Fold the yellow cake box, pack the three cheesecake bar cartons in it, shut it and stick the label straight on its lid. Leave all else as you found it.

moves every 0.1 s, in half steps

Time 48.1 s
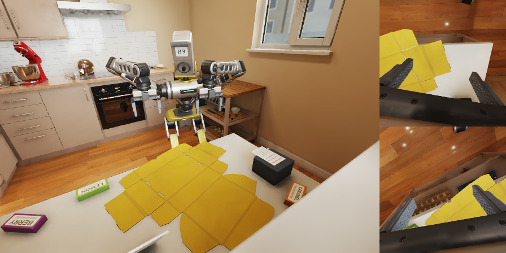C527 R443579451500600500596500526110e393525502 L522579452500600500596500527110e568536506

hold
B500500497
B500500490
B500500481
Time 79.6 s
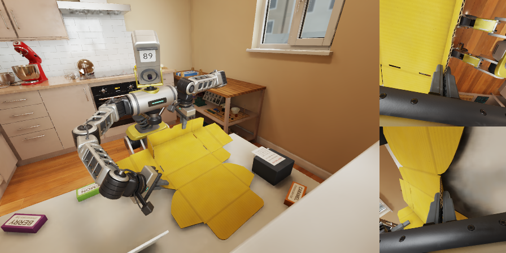C527 R474614364550563560446576465003e400574386 L488592434489598518443479579002e537545483

R500502502483496495500e478484500 L500530500493504497500
R500504500466500494500 L500560502486504492500
R500502500459504495500 L500572502484504491500
R502502502455506500500 L502572498484502491500
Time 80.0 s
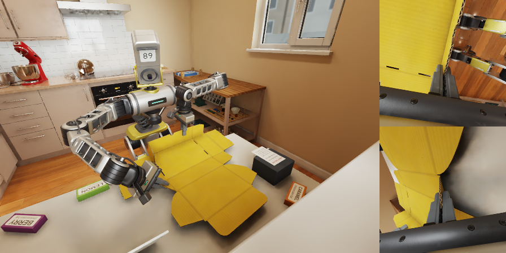C527 R474615363554574541445568451002e391569386 L488604435494599509443489581002e539548484

R503504504452508504500 L503574495484502489500
R505502505450510507500 L503568493486502490500
R507494507449512511500 L506542491491500494500
R512488508449514513500 L508514488
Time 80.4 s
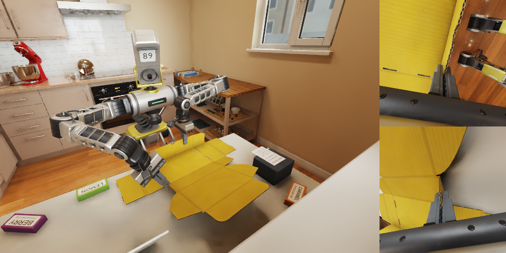C527 R475614364549587507436542436002e382562388 L489615433500600501443499582002e541552483

R514484510450518515500 L512504486
R514488510453522519500 L511504484
R516492511451524521500e553436511 L511504484
R516494511454526518500 L510504486
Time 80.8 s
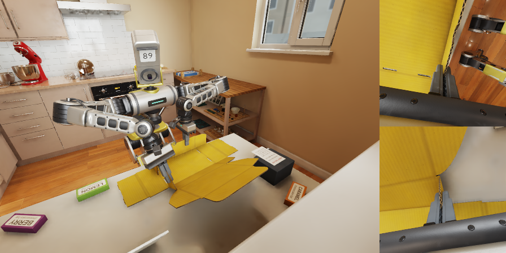C527 R478612366534588466421507439002e388550390 L492615431499600501443498582002e541552483

R512494508471516509500 L506504489
L503504493
R502500502500500500500
hold
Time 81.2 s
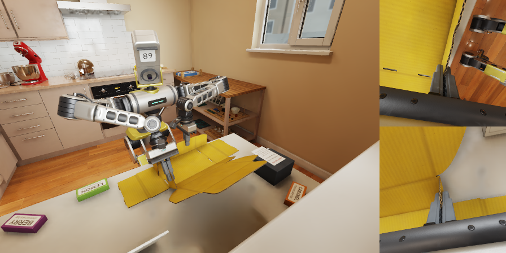C527 R479612366529586457418500443002e393546391 L492615430499600501443499582002e541552483

hold
R493504516502500500504
R483508527507500503500
R478512538511498504500
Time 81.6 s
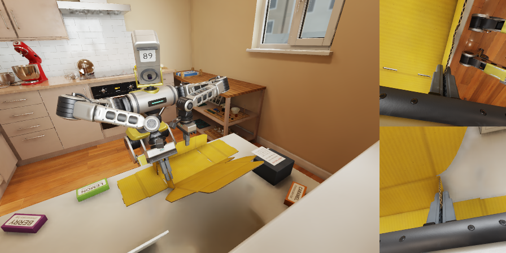C527 R477612367528586456417499445002e392545391 L492615431499600502444498583002e541553483

R481516542513496506500
R483524542516496507504
R483532542518496509500
R485538539518494509500
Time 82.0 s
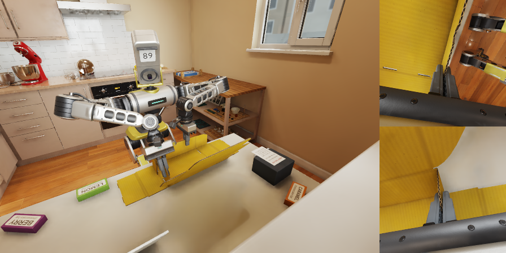C527 R473613374525588460416499446003e390545391 L492615431499600502445498583002e541553483

R484544537518494511500
R488548533518494509500
R489552530518496509500
R490556526518496509500
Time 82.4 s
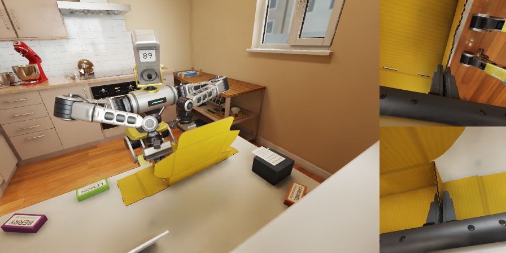C527 R470618378521592466416499445003e389547391 L492615431499600501444498583002e541553483

R492560524518496509500e513514494
R497556515513496506500
R501552508
R501540504
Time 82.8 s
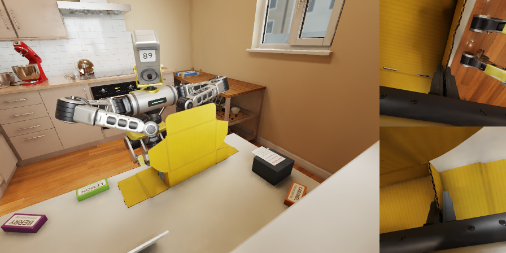C527 R469624381520593470417500444003e391548390 L492615430499600501443499582002e541553483

hold
hold
hold
R500526500507498503506
R500530500
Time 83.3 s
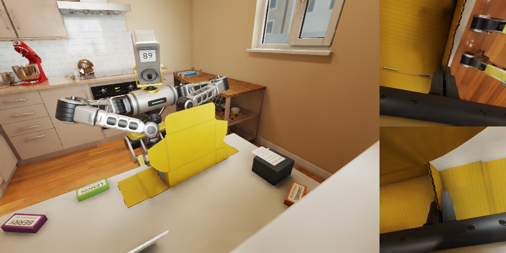C527 R469625381520593471417500444003e391549390 L492615430500600501443499582002e541553483

R500530500
hold
hold
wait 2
R500518500502498502490 L499504496500500498513
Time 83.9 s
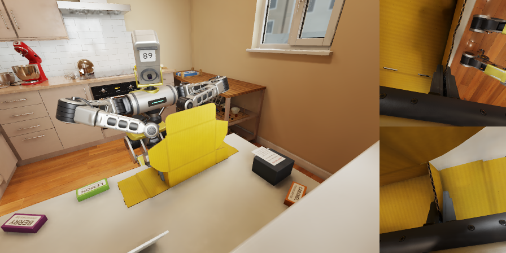C527 R469625381519594472417500445003e391549390 L492615430500600501443499582002e541553483

R500512500 L501498496
R500510500 L502468498
L505436503498498502500e499464516
R500510500502498502500 L509444515492498512500
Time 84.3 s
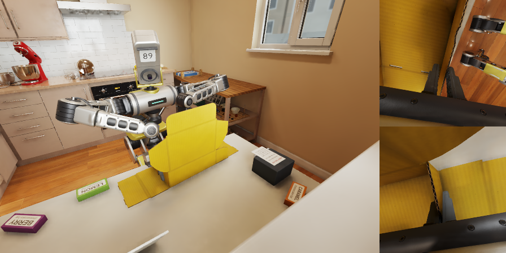C527 R469625381519594473417500444002e391549390 L492608430500600500443500582015e540549484

L517470527484500523494
L530492545474502537500
L541502560468502548500
L544510563467502553500
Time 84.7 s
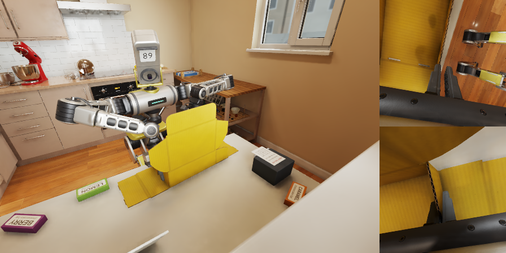C527 R469625381519594473417500444002e391549390 L498604439475595482443500582009e555556507

L542516555467500553497
L540528540465500553500
L537540528465500553495
L538548522465500553500
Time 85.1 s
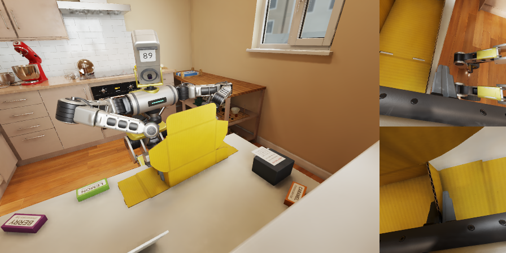C527 R469625381519594473417500444002e391549390 L507610449441571461444499583000e559574539

L541548515466500551500
L544538486477500530500
L540526452490500510500e508518462
L527514436
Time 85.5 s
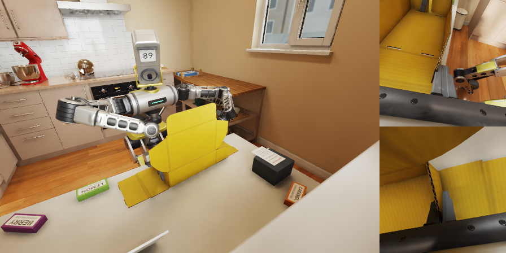C527 R469625381519594473417500444002e391549390 L515618446427547450444500583000e557582545

L517510436
L501504439502502500500
L487502439500506500500
L471502442500512500500
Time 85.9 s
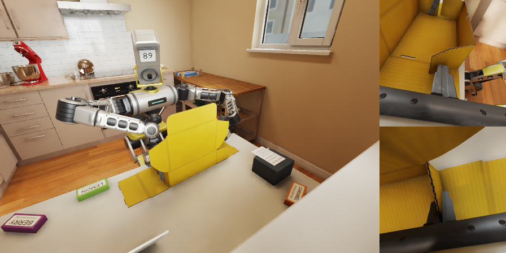C527 R469625381518594473417500444002e391549390 L516619433426547452446500584000e559585531

L459502450500516500500
L449500462500518500500
L443500476500520500500
L441500490500520500500e494498456
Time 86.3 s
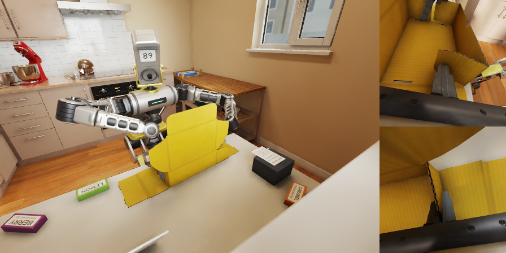C527 R469625381518594473417500444002e391549390 L507619425421547462456499590000e558587516

L441500502500516500500
L448500513500510500500
L465498518
L517484515500498500500
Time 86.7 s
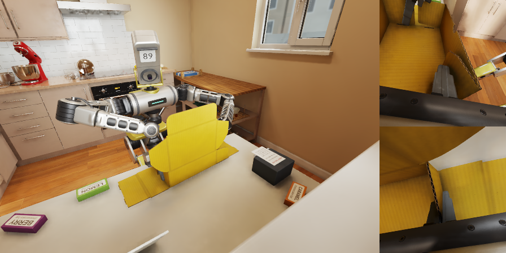C527 R469625381518595473417500444002e391549390 L496619426417547470466500594000e557586513

R500512498 L568468514500496500500
L596462513500494500500
L599466511500490500500
L603476508500482500500
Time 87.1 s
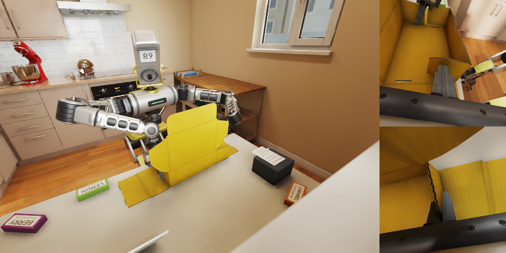C527 R469625381519595473417500444002e391549390 L510612430418547467462500592000e559583521

L605490508500474500500
L600500501500474500500e502488534
L590508490500478500500
L584520467500488500500
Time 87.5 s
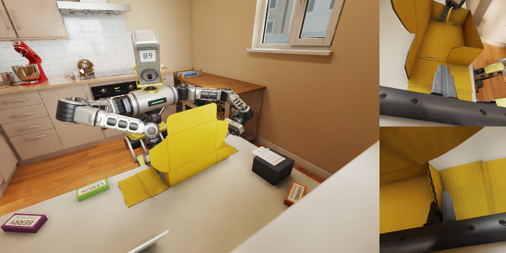C527 R469625381519595473417500444002e391549390 L534610430426547452445500584000e559581527

L576532448
L565534432
L554530425
L529520448
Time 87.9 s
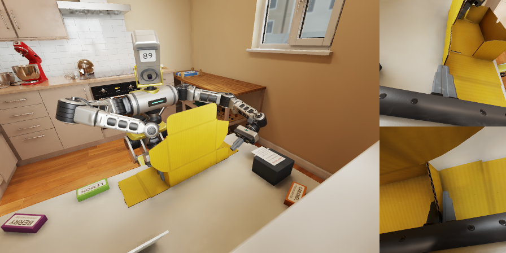C527 R469625381518595473417500444002e391549390 L548617417427547451444500583000e556585508

L508508478
hold
hold
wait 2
L502502498
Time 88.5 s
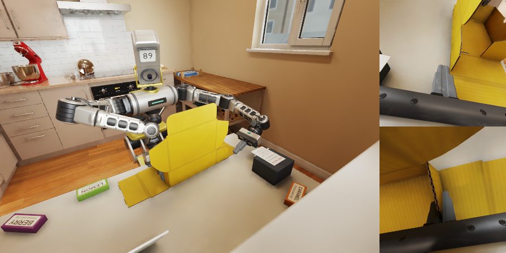C527 R469625381518595473417500444002e391549390 L549618415427547450444500583000e555585505

hold
L500502498
hold
hold
L476504488
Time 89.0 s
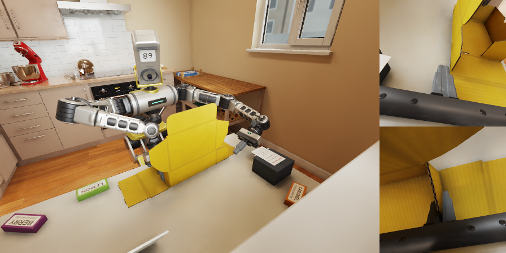C527 R469625381518595473417500444002e391549390 L549618414427547450444500583000e555585504

L452508480
L448508491
L459504511
L457502530
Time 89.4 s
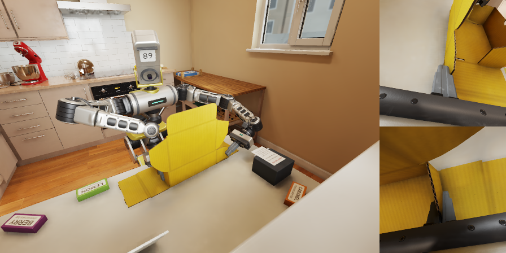C527 R469625381518595473417500444002e391549390 L540619413427547450444500583000e556586508

L448502538e513494563
L441502533500498500500
L436500519500496500500
L433500502500492502500
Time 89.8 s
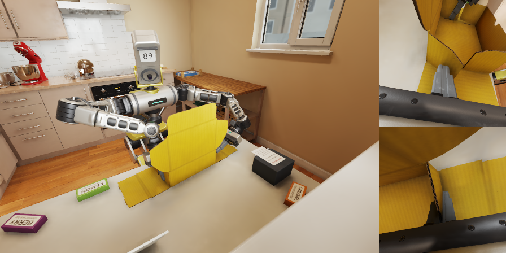C527 R469625381519595474418500443002e391549390 L526619420429547448441500581000e558586519

L435500487500486502500
L442500470500482500500
L452500456500478500500
L464500443500476500500
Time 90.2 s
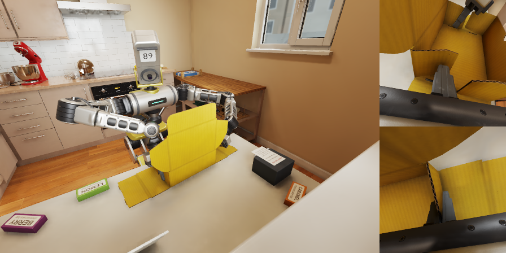C527 R469625381519595474418500443002e391549390 L514619413437547438430500571000e558585518

L477502439500474500500
L490500443500476500500
L504498457500480500500
L525482506500496500500e505482515
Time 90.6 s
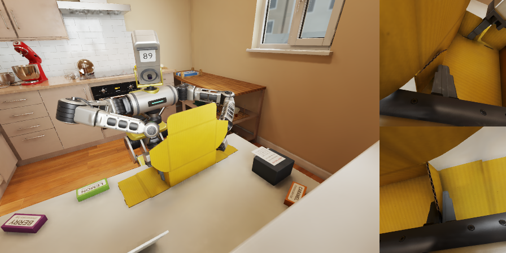C527 R469625381518595474418500443002e391549390 L513619403447547430420500560000e557581511

L543464559500510500500
L553458582505514505500
L552464576514508510500
L547474557528492521500
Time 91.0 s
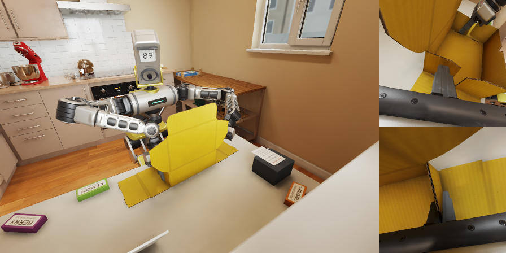C527 R469625381518595474418500443002e391549390 L524610418441549436424492564000e560579524

L542484541542476531500
L540490533549468536500
L540488531549466536500
L540488531551466536500
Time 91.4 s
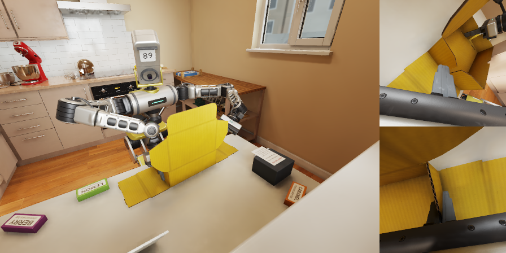C527 R469625381518595474418500443002e391549390 L531608425442554440419457540000e560573529

R500512498500500498500 L542490529551466536500
R499512496501500496500 L540490530549468538500
R499512496503500493500 L540490530549468536500e498474502
R499512496505500491500 L540492530551466536500
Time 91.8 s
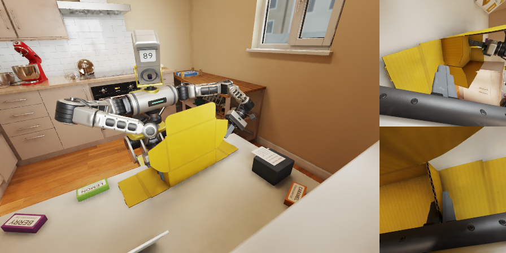C527 R469625381520595475418502443002e390549390 L540606431440560447430429499000e560569531

R499512496506500489500 L542496531548468532500
R500512498506500489500 L558512541532478521500
R500512498505502491500 L572528550515490505500
L569542547506498499500
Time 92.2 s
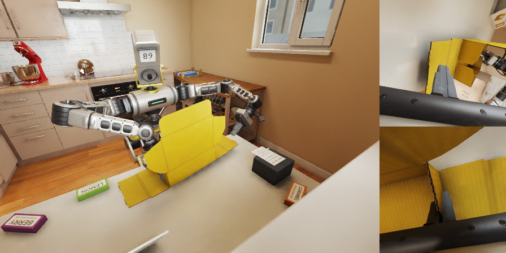C527 R469625381526594479418510443002e386551390 L554609441440563451444423469000e559568534

R500512498501502496500 L553552535504500497500
L527562517
L505564503
L497544496
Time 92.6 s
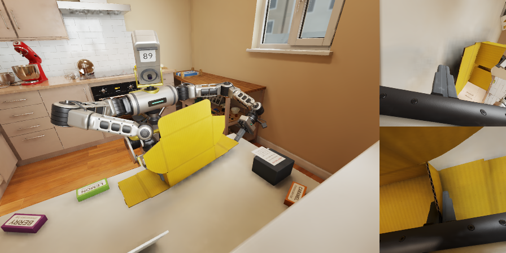C527 R469625381527594480418511444002e385552390 L559621445440564452443424469000e560572534

hold
hold
hold
hold
L484502489
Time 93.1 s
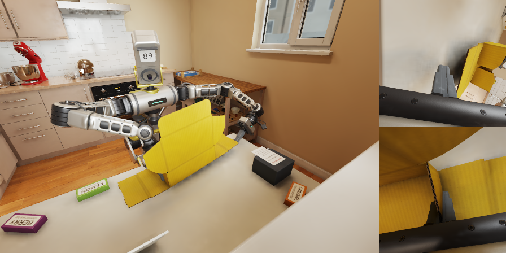C527 R469625381527594480418511444002e385552390 L559622445440564452443424469000e560573534

L468502477
L458502471
R500512498498500500500 L460500470e500492488
R500512498492500510500 L465480476495500497500e500486498
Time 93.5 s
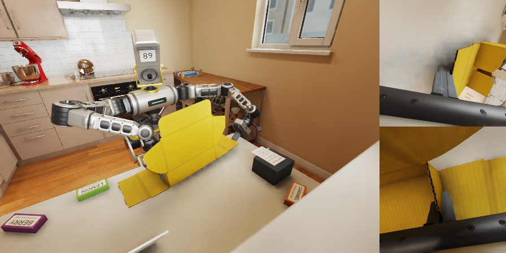C527 R469625381526594479418510443002e386551390 L550622439440564452443424469000e560572532

R500512498487502517500 L472456481491500494500e499478506
R502512498490502512500 L466442478490500492500e499474504
L461438472492500489500e498476502
L458444471494500489500e498476498
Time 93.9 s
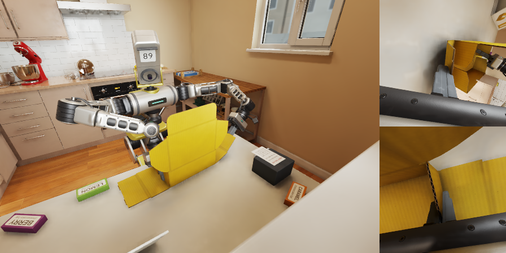C527 R469625381518595474417500444002e391549390 L544609434445565447438426473000e559567533

L456452469494500491510
L449460464494500491509
L446466461494500489512
L447476463494500489500
